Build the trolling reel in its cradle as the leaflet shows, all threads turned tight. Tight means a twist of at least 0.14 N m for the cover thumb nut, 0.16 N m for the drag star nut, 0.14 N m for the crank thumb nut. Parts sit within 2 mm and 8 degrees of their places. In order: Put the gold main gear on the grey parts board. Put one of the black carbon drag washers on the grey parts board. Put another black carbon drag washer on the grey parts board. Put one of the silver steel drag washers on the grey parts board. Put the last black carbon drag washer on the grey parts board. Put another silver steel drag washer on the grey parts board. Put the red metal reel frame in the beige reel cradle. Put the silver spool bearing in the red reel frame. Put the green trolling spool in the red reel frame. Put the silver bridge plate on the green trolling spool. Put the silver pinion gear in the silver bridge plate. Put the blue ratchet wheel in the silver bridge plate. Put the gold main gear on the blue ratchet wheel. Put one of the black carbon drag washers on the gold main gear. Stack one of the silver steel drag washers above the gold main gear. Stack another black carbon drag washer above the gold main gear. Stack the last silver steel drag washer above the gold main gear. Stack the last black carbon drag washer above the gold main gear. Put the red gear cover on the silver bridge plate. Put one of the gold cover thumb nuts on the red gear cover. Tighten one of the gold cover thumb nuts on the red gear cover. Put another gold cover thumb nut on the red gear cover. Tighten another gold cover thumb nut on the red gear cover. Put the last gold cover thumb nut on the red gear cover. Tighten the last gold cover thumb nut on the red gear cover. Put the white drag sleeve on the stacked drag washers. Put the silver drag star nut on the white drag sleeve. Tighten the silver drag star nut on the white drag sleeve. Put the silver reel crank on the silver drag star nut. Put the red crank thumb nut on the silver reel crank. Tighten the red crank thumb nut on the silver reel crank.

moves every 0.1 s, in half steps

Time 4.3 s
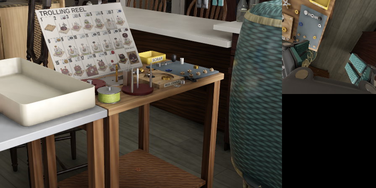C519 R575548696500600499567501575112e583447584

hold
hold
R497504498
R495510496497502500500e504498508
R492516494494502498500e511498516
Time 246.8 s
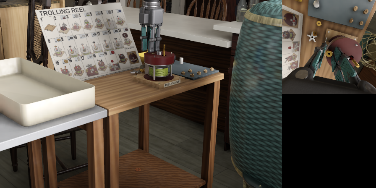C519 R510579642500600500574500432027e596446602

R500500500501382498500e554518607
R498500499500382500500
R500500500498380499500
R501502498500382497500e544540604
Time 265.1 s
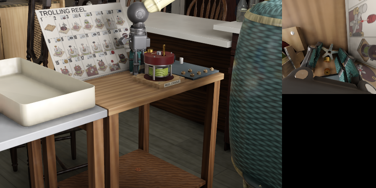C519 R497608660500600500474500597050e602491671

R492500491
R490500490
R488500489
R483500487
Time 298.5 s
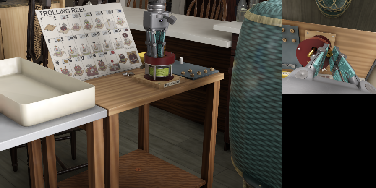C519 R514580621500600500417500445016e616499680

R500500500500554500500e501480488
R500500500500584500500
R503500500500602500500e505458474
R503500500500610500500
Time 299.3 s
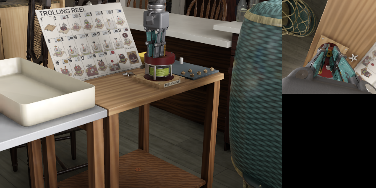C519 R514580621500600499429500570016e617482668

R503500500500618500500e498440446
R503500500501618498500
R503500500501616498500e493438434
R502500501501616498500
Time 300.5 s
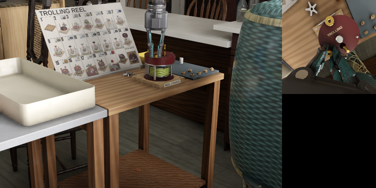C519 R514580621500600500598500482016e609447618

R500500503500570500500
R500500503500554500500
R502498501500550500500e483488449
R502498501503550500500
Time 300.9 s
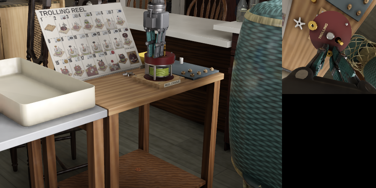C519 R514580621500600499580500440016e605444605

R502498501503550500500e480490450
R500500500503538500500
R500498503500518500500
hold
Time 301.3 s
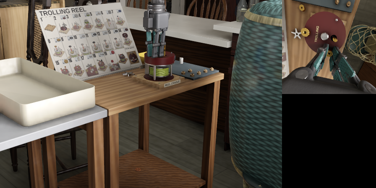C519 R514580621500600500562500421016e602443598

hold
hold
R500500500501512498500
R502500501500526500500
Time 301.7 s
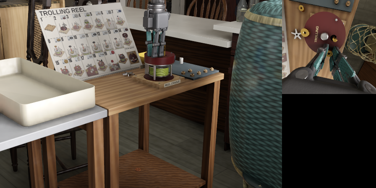C519 R513580621500600500559500419016e602442597

R502500501500532500500
R502498501501530498500
R502498501501520498500
hold
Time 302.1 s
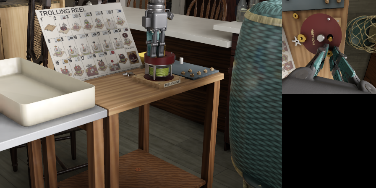C519 R513580621500600499541499409016e599442591

hold
R500500500
hold
hold
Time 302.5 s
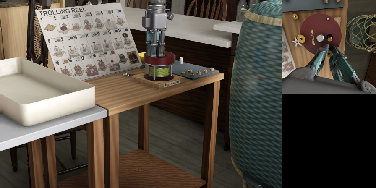C519 R513580621500600500541500409016e599442591

hold
hold
R502500501500498500511
hold
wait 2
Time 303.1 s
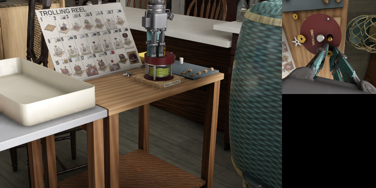C519 R513580621500600500541500409016e599442591

hold
hold
hold
hold
R500482500
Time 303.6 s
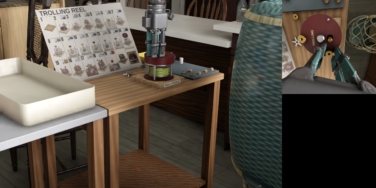C519 R514580621500600500541500409027e599442591

R500466500500498500513
R501454506500484500500
R498452516500464500500
R497458528500440500500e545504572
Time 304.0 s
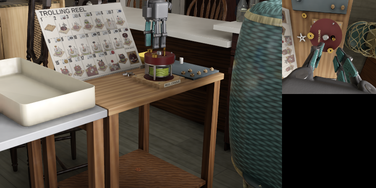C519 R513570623500600500557500418040e605441593

R497468533500424500500e546514598
R496480538500416500500e540522606
R495488539500414500500e532528603
R495494536501414498500e529532600
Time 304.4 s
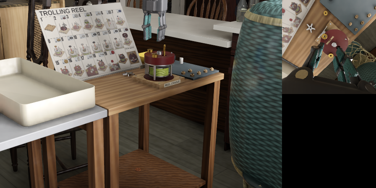C519 R513566631500600500594500467040e614445614

R496496538501416498500e526538598
R496502538500416500500e526542595
R496504538500414500500e522546593
R496506538500414500500e519548587
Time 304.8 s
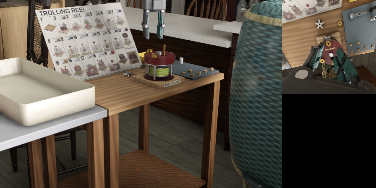C519 R512566640500600500595500530040e620454635

R496510538500414500500e517552583
R495514536500416500500e515554579
R495516536502416501500e511556574
R498520536502414501500e512556570
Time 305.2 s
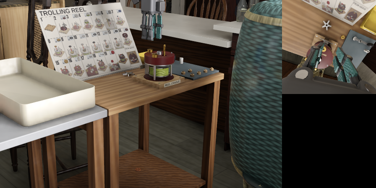C519 R511569648499600500559501581040e623465652

R498522536501414498500e507558566
R495526536501416498500e505560562
R495532536500414500500e504560558
R498540536500414500500e503560555
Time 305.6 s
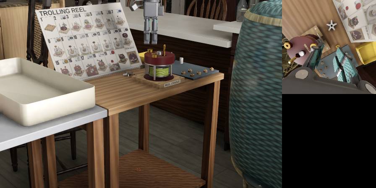C519 R511575656500600499500501600040e624478666

R496548538502414501500e500562553
R495564536502416501500e497568550
R496578535500418500500e494568548
R497582528500436500500e488560539
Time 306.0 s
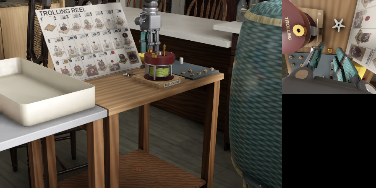C519 R510590664500600499443501582040e624492677

R498578519500458500500e487544527
R500560507502480501500e489530517
R500538500502492501500
R501518498
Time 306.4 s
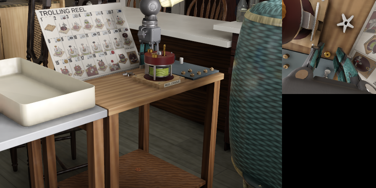C519 R510602665500600500431500573040e621499681

hold
hold
hold
hold
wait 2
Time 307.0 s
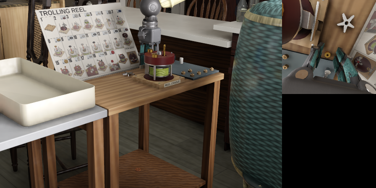C519 R510602665500600500432500573040e621499681

R499514502500500500493
R499528502
R499526502
R500514500
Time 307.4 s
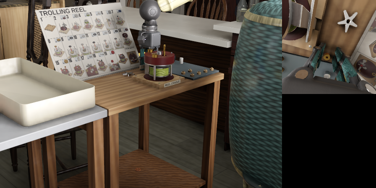C519 R510606666500600500432500573033e620501682

hold
hold
R498500499500502500479
hold
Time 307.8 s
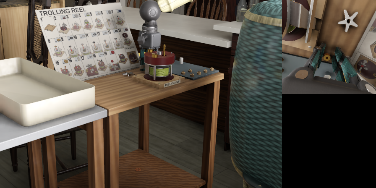C519 R510607666500600500432500574023e619501682

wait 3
R500500500500500500493
hold
hold
R498498496
R495498494
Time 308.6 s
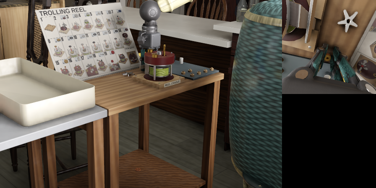C519 R509607666500600500432500574019e619501682

R492498491
R490500490
hold
R497500498500500500512
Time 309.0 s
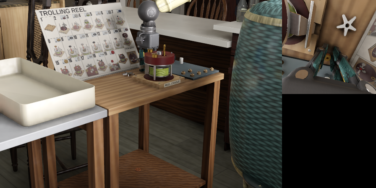C519 R508607664500600500432500574019e617500681

R500500500
hold
hold
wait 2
R505498504e506506505
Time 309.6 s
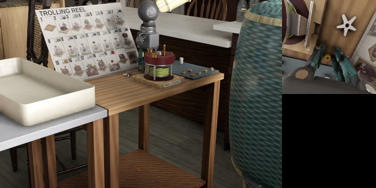C519 R508607664500600500432500574031e617500681

R510498510e514506505
R513498513e516504505
R513496510e515502504
R508496506
